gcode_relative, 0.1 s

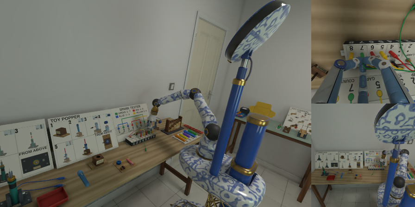R 583 59 81, 6 10 -99, 50 86 12, 0, tips 0 -8 145, 7 4 145, -8 4 145. Base. Camera -314 988 711, 65 -70 -29, -70 -70 13

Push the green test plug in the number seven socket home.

G91 G1 X0.1 Y0.1 Z-2.3 A0.0 B0.0 C0.0 S0.0
M100 (thumb) 0.0 1.2 -0.2
M100 (middle) 1.0 -0.9 -0.1
